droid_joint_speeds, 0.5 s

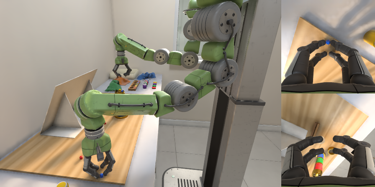R joints 10 3 81 33 68 -157 -150, 544 -278 1000, 0 0 -100, -88 -47 0, 22, tips 18 -19 130, 18 19 130, -18 19 130, -18 -19 131. L joints 28 -15 67 47 138 123 -39, 453 393 824, 0 0 -100, 85 52 0, 11, tips 18 13 147, 18 -14 146, -18 -10 146, -18 9 146. Torso joints 716. Base. Camera 238 777 1260, 15 -93 -34, -99 -16 -2

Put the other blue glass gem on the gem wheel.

[0.00, 0.00, 0.00, 0.00, 0.00, 0.00, 0.00, 0.82, 0.000, 0.000, 0.000, 0.000, 0.000, 0.000, 0.000, 0.000, 0.000, 0.000, 0.000, 0.000, 0.00, -0.01, 0.06, 0.00, -0.04, 0.07, -0.04, 1.00, 0.000, -0.009, -0.001, 0.000, 0.011, -0.002, 0.000, 0.008, -0.004, 0.000, -0.011, -0.002, 0.000, 0.000, 0.000, 0.000]
